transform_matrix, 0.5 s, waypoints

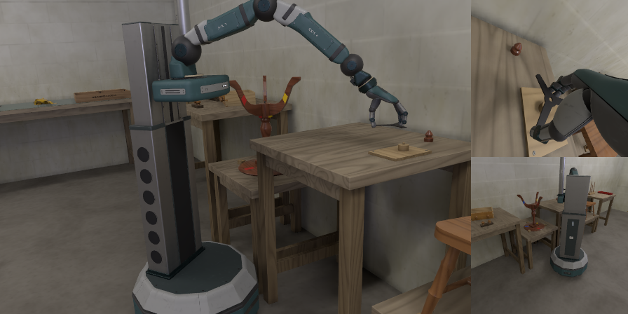R 763 153 896, 1 0 -100, 98 19 1, 71, tips 15 11 124, 24 97 125, 6 97 125. Base. Camera 922 -1226 1154, -47 85 -26, 88 47 -6
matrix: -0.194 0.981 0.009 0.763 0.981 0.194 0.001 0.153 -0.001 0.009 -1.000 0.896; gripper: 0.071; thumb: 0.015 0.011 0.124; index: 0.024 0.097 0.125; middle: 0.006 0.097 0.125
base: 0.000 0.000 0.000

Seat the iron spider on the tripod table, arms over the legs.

matrix: -0.365 0.931 0.010 0.614 0.931 0.365 0.003 0.235 -0.001 0.010 -1.000 0.999; gripper: 0.057; thumb: 0.016 0.017 0.124; index: 0.024 0.094 0.126; middle: 0.006 0.094 0.125
